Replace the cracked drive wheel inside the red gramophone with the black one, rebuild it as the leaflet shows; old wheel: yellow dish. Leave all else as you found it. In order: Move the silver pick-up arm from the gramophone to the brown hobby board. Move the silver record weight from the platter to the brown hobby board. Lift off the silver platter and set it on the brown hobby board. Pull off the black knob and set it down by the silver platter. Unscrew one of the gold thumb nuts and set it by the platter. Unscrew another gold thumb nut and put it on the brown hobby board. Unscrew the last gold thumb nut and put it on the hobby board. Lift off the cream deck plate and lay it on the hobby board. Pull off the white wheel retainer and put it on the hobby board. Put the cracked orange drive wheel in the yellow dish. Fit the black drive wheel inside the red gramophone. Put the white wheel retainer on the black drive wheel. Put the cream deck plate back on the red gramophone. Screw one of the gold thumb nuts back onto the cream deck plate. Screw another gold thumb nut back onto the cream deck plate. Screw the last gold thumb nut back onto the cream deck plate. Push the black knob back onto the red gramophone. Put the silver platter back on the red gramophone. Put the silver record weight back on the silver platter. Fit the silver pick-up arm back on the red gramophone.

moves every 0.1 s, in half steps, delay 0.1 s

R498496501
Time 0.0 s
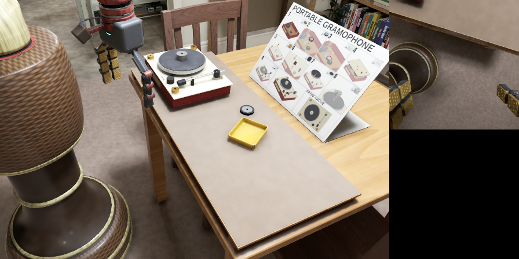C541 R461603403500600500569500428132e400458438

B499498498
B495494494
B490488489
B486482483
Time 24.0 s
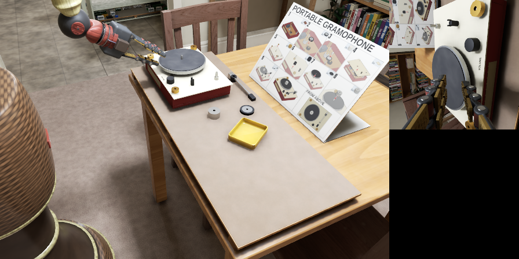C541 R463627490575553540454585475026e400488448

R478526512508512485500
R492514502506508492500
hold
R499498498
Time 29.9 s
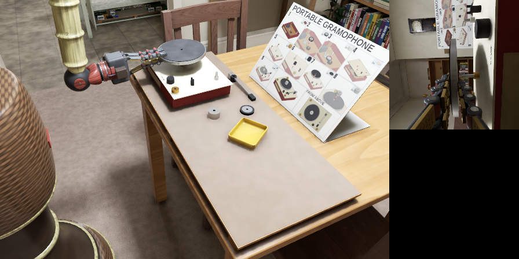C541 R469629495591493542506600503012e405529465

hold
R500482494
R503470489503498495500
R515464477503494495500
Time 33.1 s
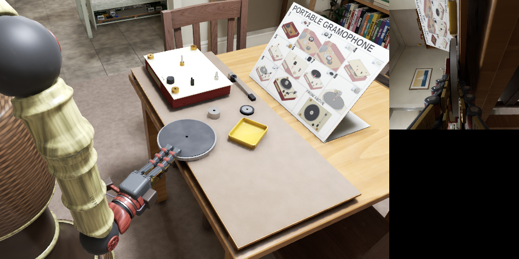C541 R482653403551497586502600502012e437552348

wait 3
R497494503
R497494505
hold
hold
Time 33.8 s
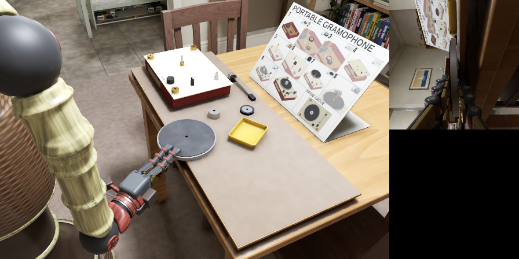C541 R482653403551497586502600502012e437552349

hold
R498496499
R498500501504500499500
R498504501
R498506501
R498494501501500498500
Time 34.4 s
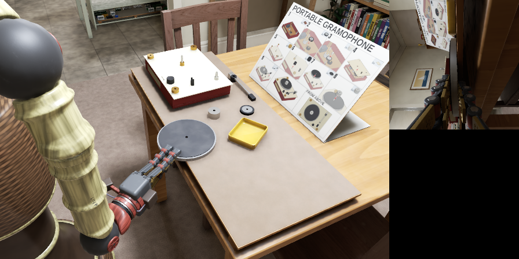C541 R482654403551496586502600504012e437553349

hold
hold
hold
hold
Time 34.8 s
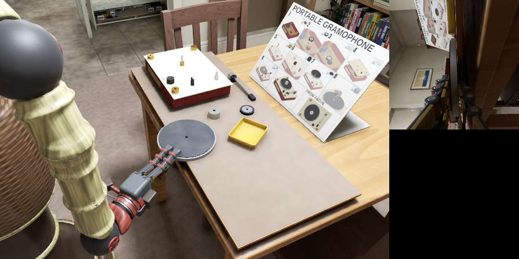C541 R482654403551496586502600504012e437553349

hold
R498496501498500499514
hold
hold
hold
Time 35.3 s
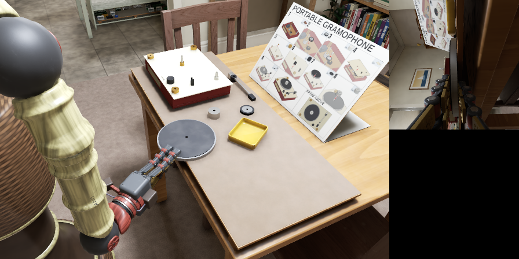C541 R482653403551497586502600502013e437552349

hold
hold
R496496499
R491496490
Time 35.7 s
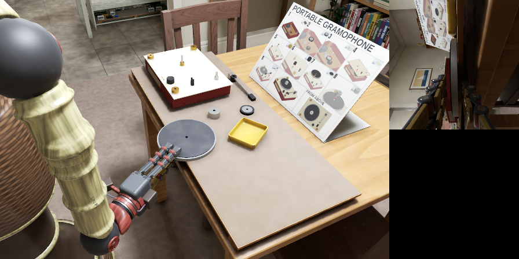C541 R482654403551497586502600502026e437553349

R484496479
R479498470
R479498468
R482496472
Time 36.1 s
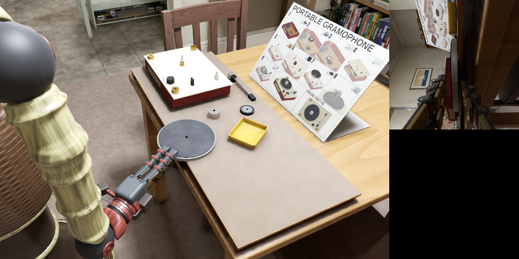C541 R480654399551497586502600503026e435553345

R486496479
hold
R496498499
hold
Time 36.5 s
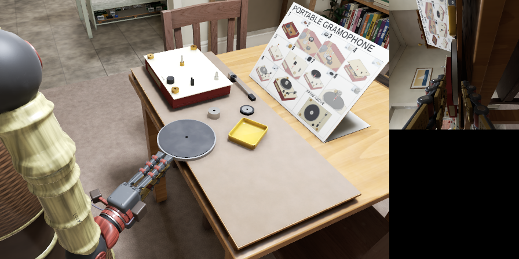C541 R477653395551497586502600503026e433553341

R498496501
R498492501
R498476501
R498460501500500500512
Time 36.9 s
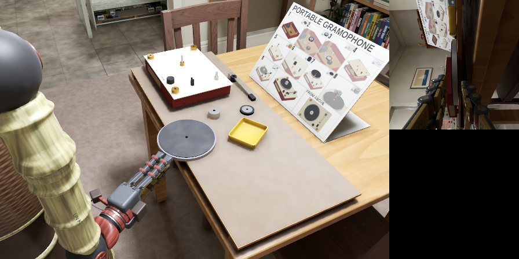C541 R477653395551497586502600503026e433552341

R498450501
R501450502499504502500
R512460507496512507500
R526468518493520512500
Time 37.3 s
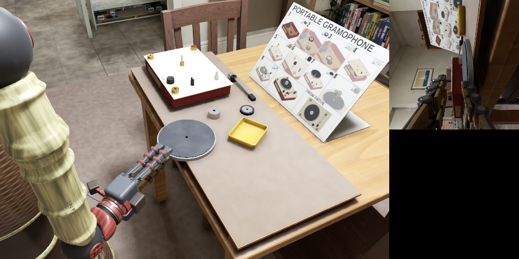C541 R477645395552498585501600502027e432543342

R546472533491526519500
R563472547488532524500
R570474560488536530500
R566476567489538534500
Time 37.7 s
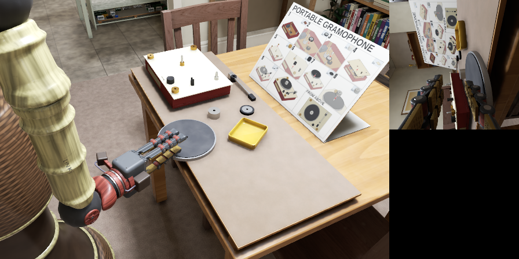C541 R489638403568514572485599495038e435523359

R561478571489538536500
R553478575491540536500
R548478576492540538500
R540480580495538541500
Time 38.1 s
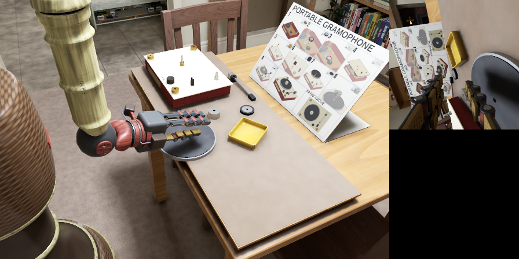C541 R500635416578536552461592495038e436507381

R530478581497536542500
R517478585498536544500
R501478587496532547500
R485478589497524551500
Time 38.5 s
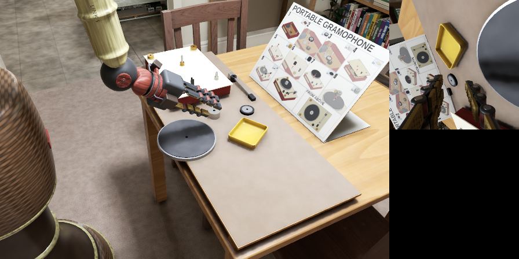C541 R507632432574561529435576506038e428490406

R470480587497512551500
R459480584495504551500
R444482577493502550500
R436480578491500550500
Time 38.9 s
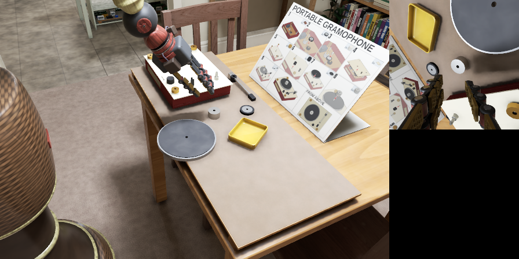C541 R502629450550584519414549513038e421479419

R428482578486500549500
R425484576483500546500
R434488562484500540500
R445490548486498531500
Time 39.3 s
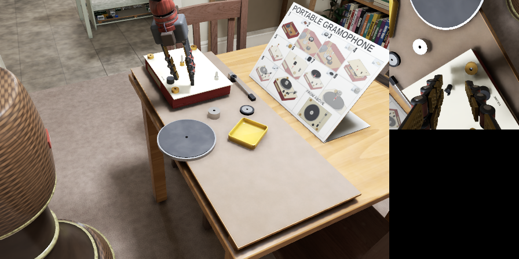C541 R485626468515599508402514511038e419476430

R463492533490498524500
R479494520492500515500
R491498506496500507500
R498498501
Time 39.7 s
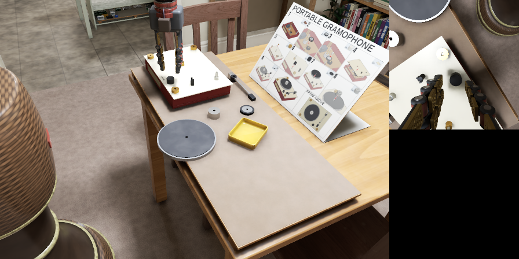C541 R478625475501600500401501511038e419478435

hold
hold
hold
hold
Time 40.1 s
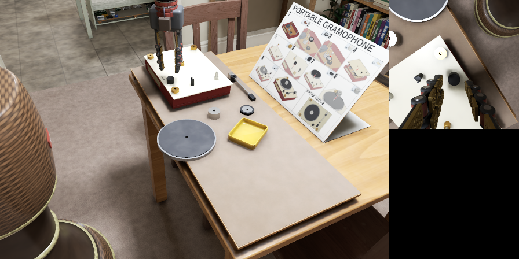C541 R478625475500600500401500510038e420478435

R501498498
R501500496
hold
hold
hold
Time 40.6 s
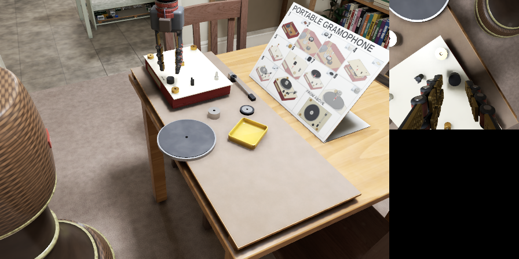C541 R478626474500600500401500510038e420479435

R498512499
R498526499
R498534499
R499530498
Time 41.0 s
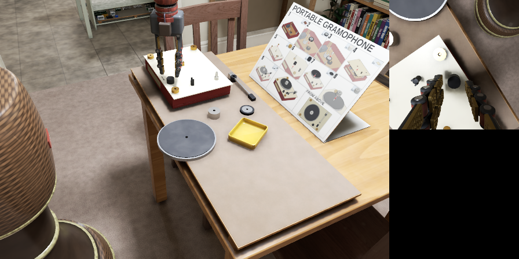C541 R478630475500600500401500510038e421480436

R499528496
R497522497
R497512497
R499502498
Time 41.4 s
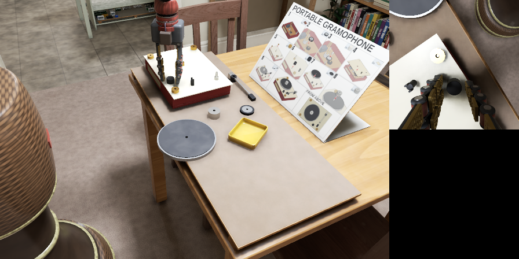C541 R478636475500600500401500510038e424484438

hold
R499496498500500500478
hold
hold
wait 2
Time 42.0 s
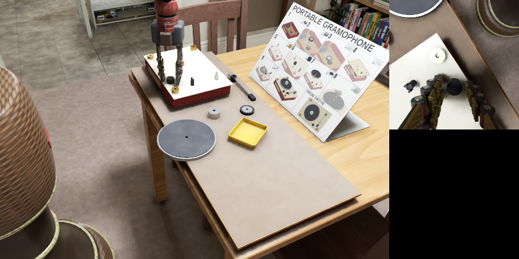C541 R478636475500600500401500510038e424485438

hold
hold
hold
hold
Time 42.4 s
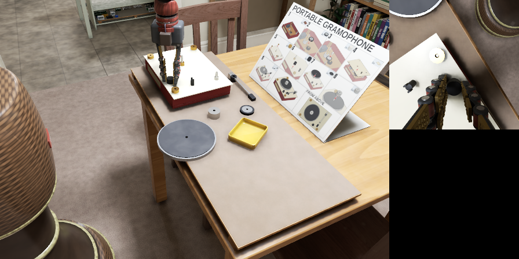C541 R478636475500600500401500510024e424485438

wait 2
R499488498
R499478498
R499470496
R499474496
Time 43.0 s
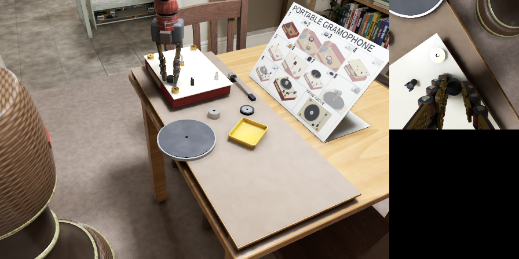C541 R478633475501600500401501510024e423482437

R499486498501500502500
R499494498
hold
hold
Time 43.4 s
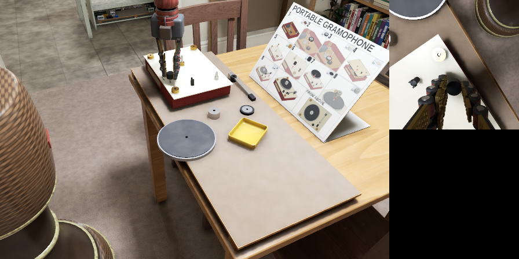C541 R478631475500600500401500510024e422482437

hold
hold
R498496499
R497496497
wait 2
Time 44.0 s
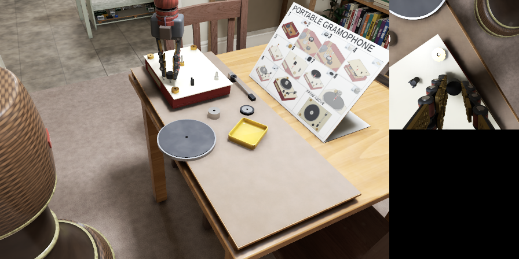C541 R478631475500600500401500510024e422482437

R499496498
hold
R499488496500502500500
R500476492500506500500
R506472476500514500500
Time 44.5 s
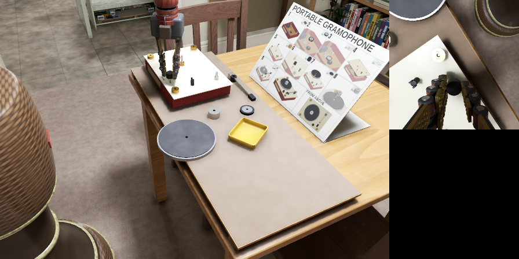C541 R478630474500600500401500511024e422481437

R513478449500522500500
R521492424500530500500
R525506410500534500500
R526522406500538500500
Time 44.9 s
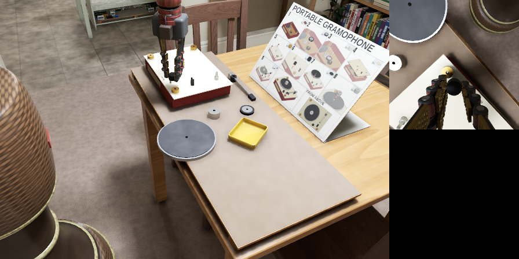C541 R482628460500600501405500532024e423478428

R526534404498540501500
R525542408498540501500
R524550415498538499500
R517554433498532499500
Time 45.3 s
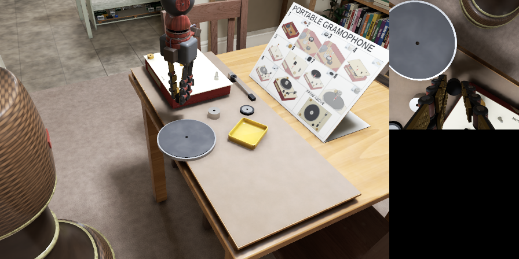C541 R487635444499600501417499555024e429481422

R509554458499526498500
R505542480499516498500
R500526494
R498512499
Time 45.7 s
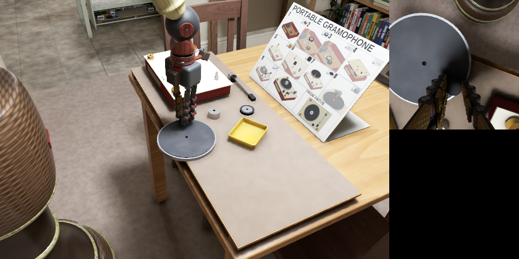C541 R490646436499600500426499568024e436489418

R496504499499500498500
hold
hold
hold
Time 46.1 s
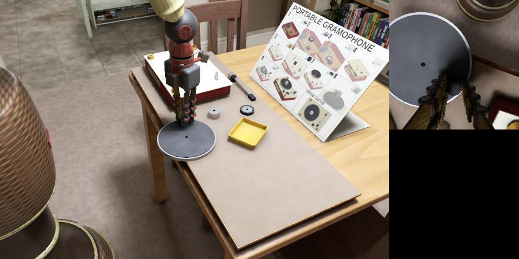C541 R490647436500600500427500568024e436489419

R498498499500500500514
hold
hold
hold
hold
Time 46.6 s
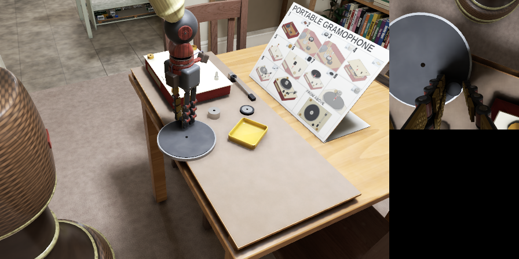C541 R489647436500600500426500568034e436489419

hold
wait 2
R500498500
R500494500
R498478499
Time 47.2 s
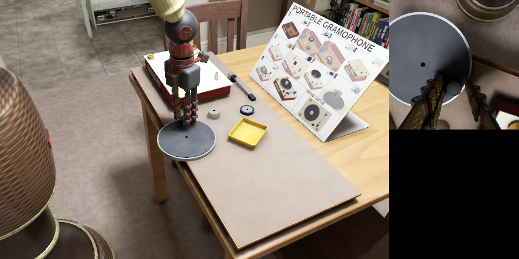C541 R490647436500600500426500568038e436490419

R498460501
R495448505
R495444518
R487442545
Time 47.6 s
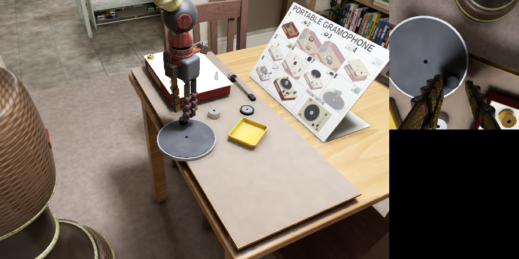C541 R489639437501600500426500568038e433485418

R480444572
R474452586501498502500
R474462586
R481474567
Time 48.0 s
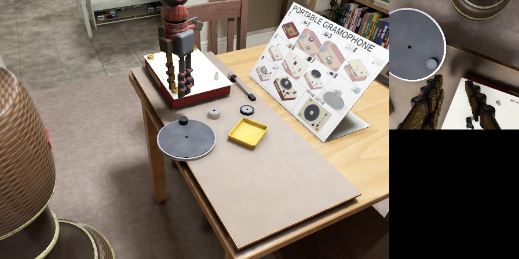C541 R484628454500600500426500567038e424478425

R487482545
R493492519
hold
hold
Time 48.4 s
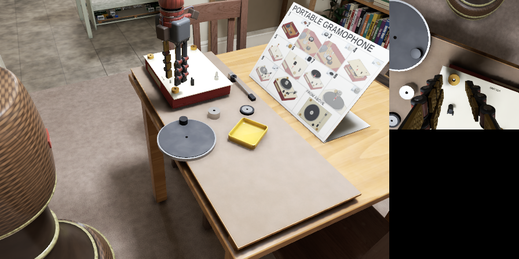C541 R483626460500600500426500567038e422478428

hold
R499512498
R499526498
R499534498
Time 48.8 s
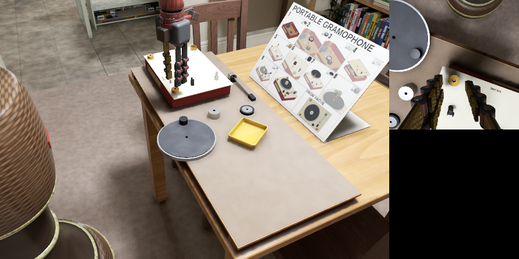C541 R483629460500600500426500567038e424480429

R499528498
R499524496
R497522497
R497514497
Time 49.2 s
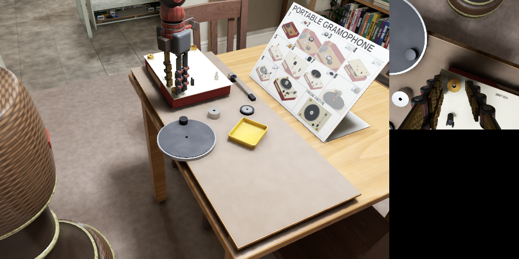C541 R483635460500600500426500567038e426482430

hold
hold
R499496498500500500478
hold
hold
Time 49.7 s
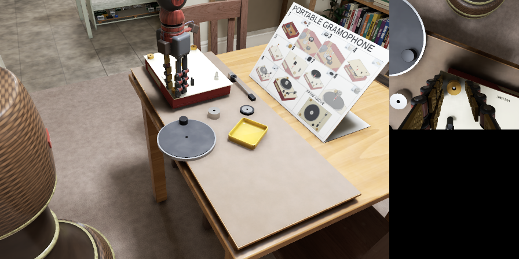C541 R483636460500600500426500567038e427484430

hold
hold
hold
hold
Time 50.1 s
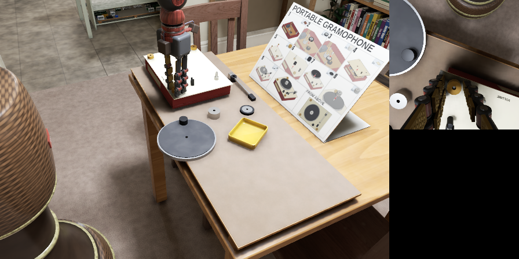C541 R483636460500600500426500567027e427484430

hold
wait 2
R497496497500500500490
hold
hold
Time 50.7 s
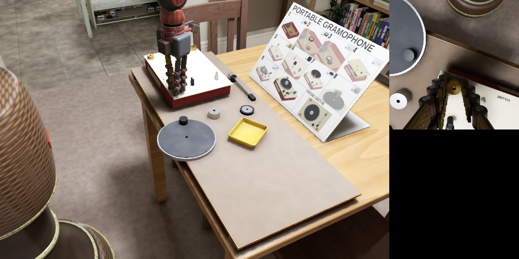C541 R483636460500600500426500567023e427484430

hold
hold
hold
R499496496500452500500
R497496497500402500500
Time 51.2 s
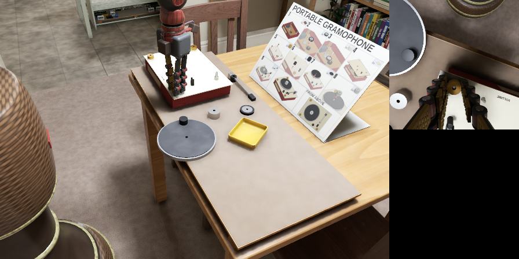C541 R483636460500600500418500557022e427484430

R497496497502382499500
R497496497502382499500
R499496496500380500500
R499496496500380500500
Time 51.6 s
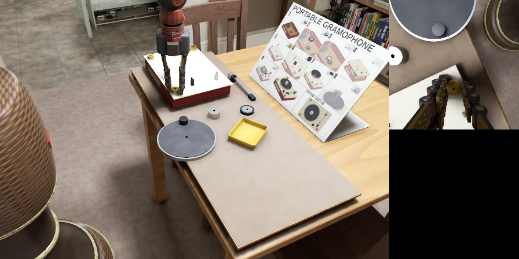C541 R483636460500600500401500486022e427484430

R499496496500380500500
R499496496500380500500
R499496496502382499500
R499496496502382499500
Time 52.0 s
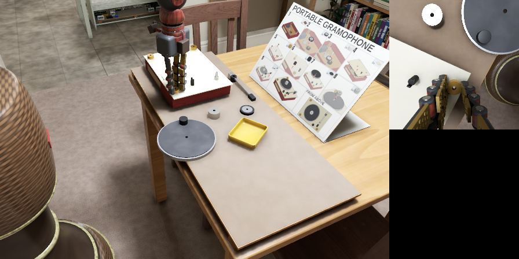C541 R483636460500600500457500410022e427484430

R499496496502382499500
R499496496500382500500
R499496496500380500500
R499496496502380499500
